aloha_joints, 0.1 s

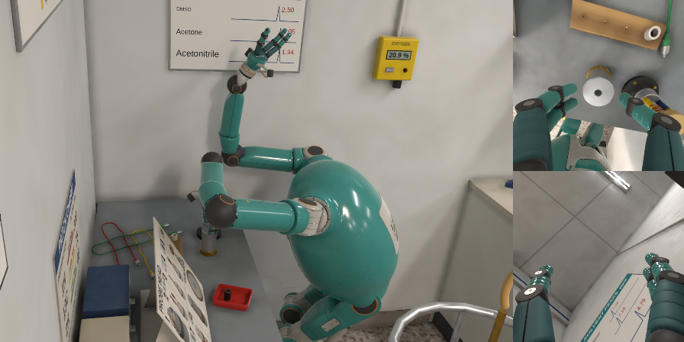R joints 120 12 5 98 -3 26 54, 272 -92 1556, -54 4 84, -33 -93 -17, 126, tips 0 -75 146, 12 74 147, -12 74 147. L joints 128 77 -75 124 -69 92 18, 412 171 932, -1 2 -100, 53 -85 -2, 59, tips 0 38 145, 12 -38 146, -12 -38 146. Torso joints 349. Base. Camera 50 1701 1872, 13 -90 -42, -98 -17 8
[2.227, 1.339, -1.317, 2.160, -1.208, 1.608, 0.321, 0.47, 0.000, 0.038, 0.145, 0.012, -0.038, 0.146, -0.012, -0.038, 0.146, 2.086, 0.203, 0.082, 1.703, -0.048, 0.454, 0.934, 1.00, 0.000, -0.075, 0.146, 0.012, 0.074, 0.147, -0.012, 0.074, 0.147, 0.349, 0.000, 0.000, 0.000]

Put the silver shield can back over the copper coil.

[2.164, 1.333, -1.355, 2.198, -1.289, 1.542, 0.338, 0.42, 0.000, 0.036, 0.145, 0.012, -0.037, 0.146, -0.012, -0.037, 0.146, 2.088, 0.203, 0.082, 1.702, -0.048, 0.454, 0.934, 1.00, 0.000, -0.075, 0.146, 0.012, 0.074, 0.147, -0.012, 0.074, 0.147, 0.348, 0.000, 0.000, 0.000]
